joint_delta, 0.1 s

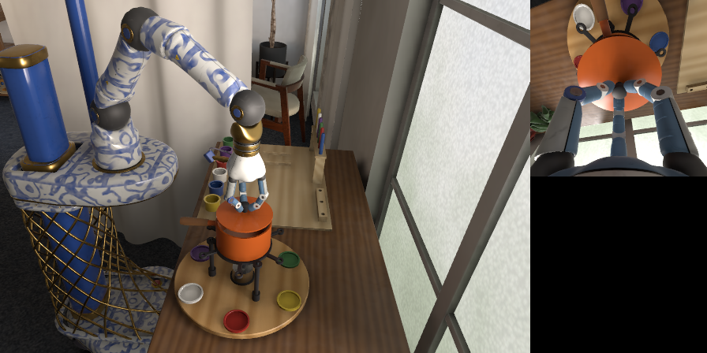R joints 37 32 4 83 -2 65 -78, 489 -288 267, 0 0 -100, 70 71 0, 15, tips 0 -15 146, 14 9 146, -13 8 146. Torso joints 577. Base. Camera 555 -1045 840, -2 84 -54, 100 6 5

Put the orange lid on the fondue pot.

R501500500503500497499486t500519489i474487483m525487483 B500500500
